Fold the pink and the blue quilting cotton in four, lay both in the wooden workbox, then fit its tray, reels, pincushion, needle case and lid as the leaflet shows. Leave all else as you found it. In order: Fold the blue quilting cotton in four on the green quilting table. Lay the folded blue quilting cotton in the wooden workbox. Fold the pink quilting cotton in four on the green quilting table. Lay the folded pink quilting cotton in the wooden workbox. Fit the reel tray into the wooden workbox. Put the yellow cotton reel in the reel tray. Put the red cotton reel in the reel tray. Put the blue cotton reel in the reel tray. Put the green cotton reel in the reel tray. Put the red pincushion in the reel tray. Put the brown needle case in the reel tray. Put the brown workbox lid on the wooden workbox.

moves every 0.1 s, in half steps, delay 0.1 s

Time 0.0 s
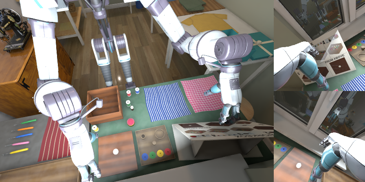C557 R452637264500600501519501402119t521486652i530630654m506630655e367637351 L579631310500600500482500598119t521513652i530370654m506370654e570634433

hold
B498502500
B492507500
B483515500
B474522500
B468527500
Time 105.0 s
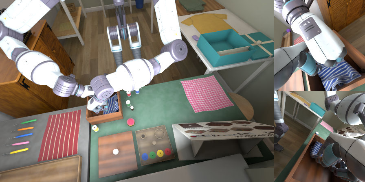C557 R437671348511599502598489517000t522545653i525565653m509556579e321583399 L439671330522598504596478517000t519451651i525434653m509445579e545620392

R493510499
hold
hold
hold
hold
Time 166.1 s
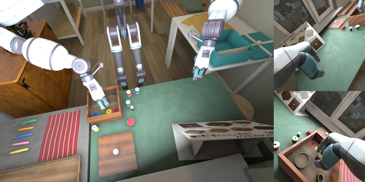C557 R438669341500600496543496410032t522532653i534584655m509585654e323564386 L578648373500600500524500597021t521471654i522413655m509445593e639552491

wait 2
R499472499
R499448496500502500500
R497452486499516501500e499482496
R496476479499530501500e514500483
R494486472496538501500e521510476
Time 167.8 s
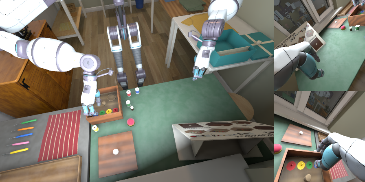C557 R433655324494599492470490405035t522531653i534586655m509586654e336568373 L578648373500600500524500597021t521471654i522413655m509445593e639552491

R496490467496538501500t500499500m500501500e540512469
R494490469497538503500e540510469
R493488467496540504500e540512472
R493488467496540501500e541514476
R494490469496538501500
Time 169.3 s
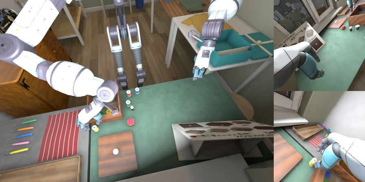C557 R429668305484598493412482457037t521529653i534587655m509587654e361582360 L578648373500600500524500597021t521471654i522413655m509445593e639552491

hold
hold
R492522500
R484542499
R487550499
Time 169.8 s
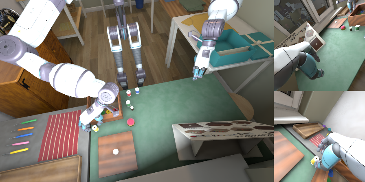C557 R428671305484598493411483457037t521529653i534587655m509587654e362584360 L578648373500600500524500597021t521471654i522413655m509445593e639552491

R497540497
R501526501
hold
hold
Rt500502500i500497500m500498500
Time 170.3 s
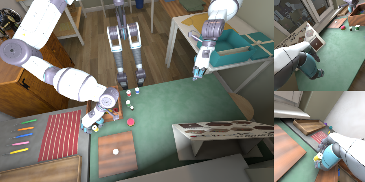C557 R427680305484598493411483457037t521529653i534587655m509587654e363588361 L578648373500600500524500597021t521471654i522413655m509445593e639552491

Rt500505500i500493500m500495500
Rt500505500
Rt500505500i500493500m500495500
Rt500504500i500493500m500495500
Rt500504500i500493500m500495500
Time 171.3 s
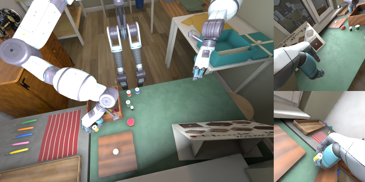C557 R427680305484598493411483457021t521535654i534575655m509577655e362588362 L578648373500600500524500597021t521471654i522413655m509445593e639552491

Ri499494499m499496499
Ri499494498
Rm500495498
hold
R500492500e499490496
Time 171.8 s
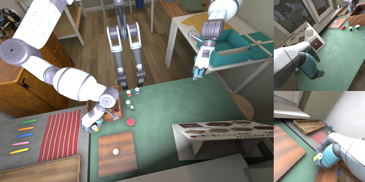C557 R427680305484598493411483457018t522537653i534574655m509577655e362588362 L578648373500600500524500597021t521471654i522413655m509445593e639552491

R500454500e489472494
R500412500e479458493
R503392503t500510497i499496499e476454493
R506396511500498500500t500511497i499495499e480458494
R514410520500492500500t500512497e483462497
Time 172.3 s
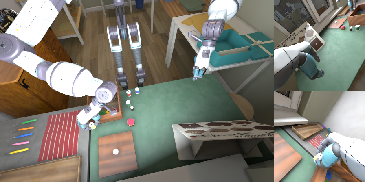C557 R427665305485598492411483457018t522536654i534574655m509577654e359580360 L578648373500600500524500597021t521471654i522413655m509445593e639552491

R521432530501482501500t500512497i499494498m499495498e484470499
R524460535503474500500e484476501
R524476535503466500500
R527484535503464500500
R528494540503464500500
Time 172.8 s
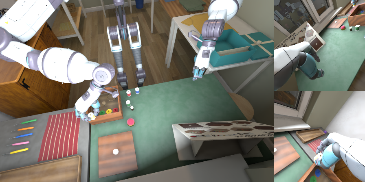C557 R432649312486599490421483441018t521537653i534573655m508577654e354572361 L578648373500600500524500597021t521471654i522413655m509445593e639552491

R531498542501464499500
R531502542501462499500e482488507
R525508540501462499500e482486507
R523512534501464499500
R523520531503470497500
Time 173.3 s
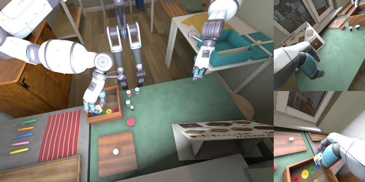C557 R440649322490599487445484418018t521537653i534573655m508577654e350570362 L578648373500600500524500597021t521471654i522413655m509445593e639552491

R521530530503478497500
R517544523501488499500
R511552514t500510498i499496499e514524500
R507538507t500508498m501496499
hold
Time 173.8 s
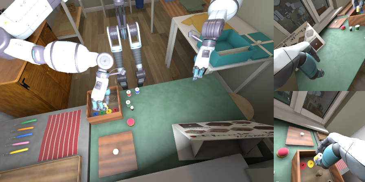C557 R445658329493599487460485410018t521537653i534573655m508577654e350573364 L578648373500600500524500597021t521471654i522413655m509445593e639552491

hold
Ri499496499
hold
hold
R503508497
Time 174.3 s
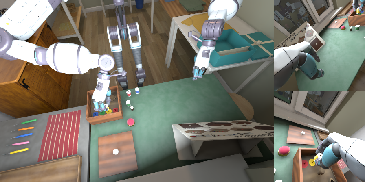C557 R445660330494599487460485410018t521537653i534574655m509577654e350574364 L578648373500600500524500597021t521471654i522413655m509445593e639552491

R504514496503500500500
R503518497
R501514499
R501514501
R501512501
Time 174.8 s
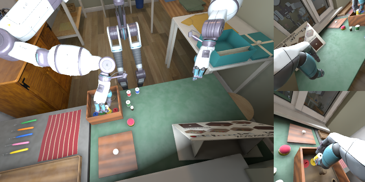C557 R446663329493599488460486409018t521537653i534574655m509577654e351576364 L578648373500600500524500597021t521471654i522413655m509445593e639552491

R500512500
R500510500
R500506500
hold
R500500500
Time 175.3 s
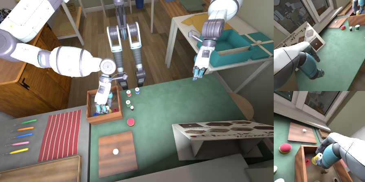C557 R446666329493599488460487409018t521537653i534574655m509577654e352577364 L578648373500600500524500597021t521471654i522413655m509445593e639552491

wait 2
R500506500
R500512500e504500496
R500514500
R501512499t500507498i499497499m500497499
R500508500t500502500i500499500m500499500
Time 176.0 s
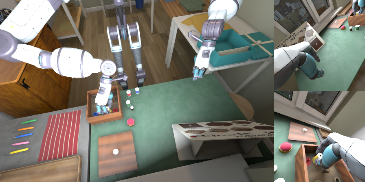C557 R446668329494599488460486409018t521537653i534574655m509577654e352578363 L578648373500600500524500597021t521471654i522413655m509445593e639552491

R500504503t500499500i500501500m500501500
hold
R500500503t500499500i500501500m500501500
Ri500501500m500501500
Rt500497500i500503500m500503500
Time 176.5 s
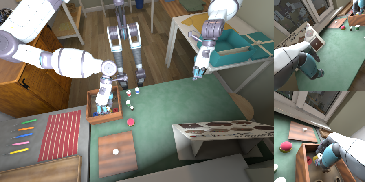C557 R446669329494599488460486409022t521535654i534575655m509579655e352578363 L578648373500600500524500597021t521471654i522413655m509445593e639552491

Rt500497500i500505500m500504500
Ri500504500
Rt500500499m500501500
Rt500501500i500503500m500499500
Ri500503500
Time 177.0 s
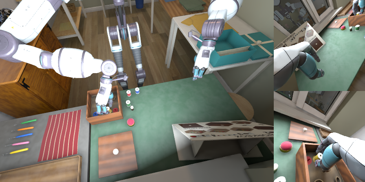C557 R446669330494599488460486409027t521533653i534578655m509583655e352578364 L578648373500600500524500597021t521471654i522413655m509445593e639552491

R500484497i500504500
R501462499
R503438503e492470494
R507424510i500502501e494464492
R524434535500492500500t500499500i500503500m500502500e504478490
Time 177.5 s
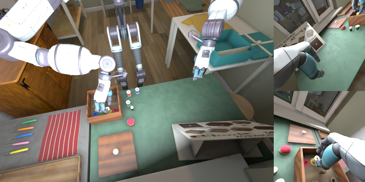C557 R446659330494599488460486409028t521533654i534581655m509582655e351575363 L578648373500600500524500597021t521471654i522413655m509445593e639552491

R545460565499482501500t500501500i500501500m500500499e520498486
R558486583499474501500t500498500i500502500m500503500e535516482
R564496589497474500500t501500500i500499500m499500500e545524480
R562506591497474500500t500497500i500503500m500504500e552532482
R562512591497472500500t500501500i500500499m500499500e558534482
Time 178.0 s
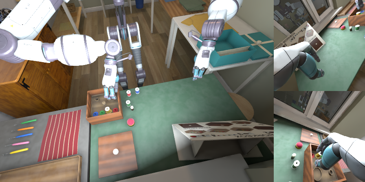C557 R460652348496599485477484404031t521532654i534583655m509584655e357575359 L578648373500600500524500597021t521471654i522413655m509445593e639553491

R555534581499476501500t500497500i500503500m500503500e557542486
R545554562499482501500e551550494
R530572541500490500500i500503500e538550504
R516582521e523546511
R506562508e510530510
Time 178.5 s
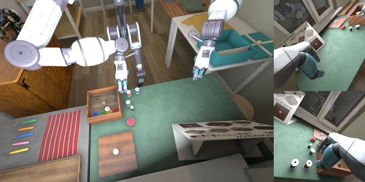C557 R471664365498598482493482402037t521529654i534587655m509587655e371587357 L578648373500600500524500597021t521471654i522413655m509445593e639553491

R500528503
hold
hold
hold
hold
R510512501
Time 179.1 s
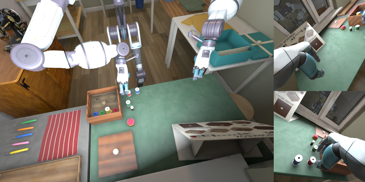C557 R472670365498598482493482402037t521529654i534587654m509587655e372591358 L578648373500600500524500597021t521471654i522413655m509445593e639552491

R518524504499498499500
R518532507
R513532504e516516501
R507532501e511512500
R501528499e506510503
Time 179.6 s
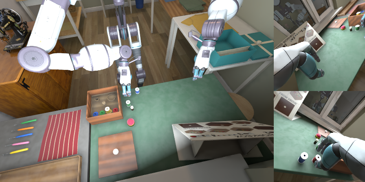C557 R475677366499598482494482402037t521529654i534587654m509587655e376595359 L578648373500600500524500597021t521471654i522413655m509445593e639552491

R500518500501500499500
R500506500
hold
Rt500504500i500499500m500498500
Rt500507500i500496500m500495500
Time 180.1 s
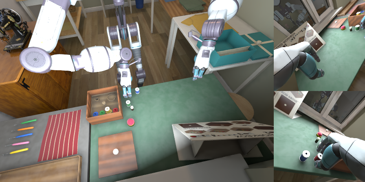C557 R475680366499598482493482402037t521529654i534587654m509587655e377596359 L578648373500600500524500597021t521471654i522413655m509445593e639552491

hold
Rt500506500i500496500m500495500
Rt500505500i500496500m500495500
Rt500505500i500496500m500495500
Rt500500499i500496500m500500499
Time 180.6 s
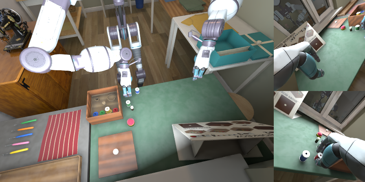C557 R475680366500598482493482402023t522537654i534581654m509580655e377596359 L578648373500600500524500597021t521471654i522413655m509445593e639552491

Ri500496500m500500499
Ri500496500
Ri500495500
Rt500499500i500495500
Rt500503500i499500500
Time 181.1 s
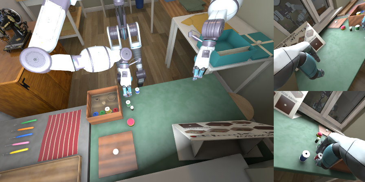C557 R475680366499598482493482402021t521536653i534576655m509581654e377596359 L578648373500600500524500597021t521471654i522413655m509445593e639552491

Rt501507499i499500499m500497499
Rm500498499
Ri500498499m500497499
Rt500506498i500497499m500496499
Rt500507498i500496499
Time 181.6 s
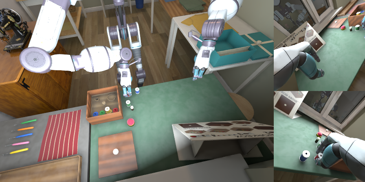C557 R475680366499598482493482402019t522538653i533576654m509580654e377596359 L578648373500600500524500597021t521471654i522413655m509445593e639552491

hold
Rm500496499
R500492500t500507498
R500454500t500508498e497480492
R500410500m500495498e494462483
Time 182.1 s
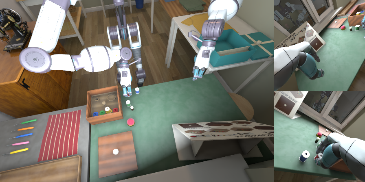C557 R475679366499598482493482402018t522539653i534575654m509580654e376596359 L578648373500600500524500597021t521471654i522413655m509445593e639552491

R500388500t500509498e493454479
R497390497t500510497i499496499e492454480
R489400477501500501500m499495498e476444484
R476418453503500503500m499494498e458434491
R460454426503500503500e436434504
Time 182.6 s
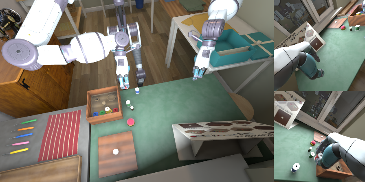C557 R474651363500599483494483402018t522539653i534575654m509580654e373584355 L578648373500600500524500597021t521471654i522413655m509445593e639552491

R451484408503500503500e425438516
R448496400503500503500e424444523
R451500400503500503500e432452525
R456516411504500501500e448468524
R465534428e465486518
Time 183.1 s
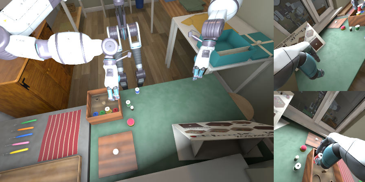C557 R461648339496599486494486401018t522539653i534575654m509580654e355569358 L578648373500600500524500597021t521471654i522413655m509445593e639552491

R477554458500500500500e486510511
R492560483e501524507
R497540497
hold
R501502501
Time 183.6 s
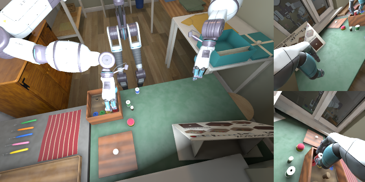C557 R457659331496599487494487401018t522539653i534575654m509579654e352570361 L578648373500600500524500597021t521471654i522413655m509445593e639552491

hold
hold
R500500500
R499504501
R499512501500502500500
R499516501
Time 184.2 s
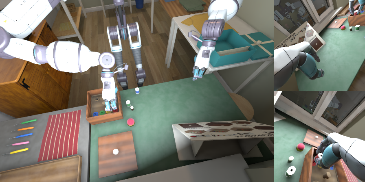C557 R457660332496599487494486401018t522539653i534575654m509579654e352570361 L578648373500600500524500597021t521471654i522413655m509445593e639552491

R500516500
R500514500
R500514500
R500512500
R500512500
